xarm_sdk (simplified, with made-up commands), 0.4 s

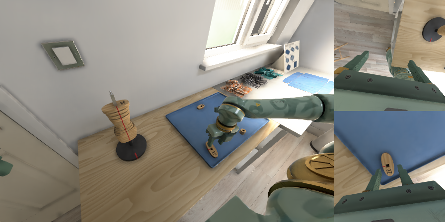R 340 -372 63, 0 -1 -100, -25 -97 1, 45. L 414 256 298, 0 0 -100, 0 -100 0, 110. Base. Head -28 42. Camera 193 -39 519, 66 -35 -67, -47 -88 0
right.set_servo_cartesian([340.1, -372.1, 62.9, 179.5, -0.3, -14.3])
right.set_gripper_position(351)
left.set_servo_cartesian([413.7, 255.9, 298.0, 180.0, 0.0, 0.1])
left.set_gripper_position(850)
base.move(0.0, 0.0, 0.0)
head.move(-28.1, 41.9)

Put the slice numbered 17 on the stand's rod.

right.set_servo_cartesian([340.1, -368.2, 32.6, 179.5, -0.3, -14.3])
left.set_servo_cartesian([413.7, 255.6, 298.0, 180.0, 0.0, 0.1])
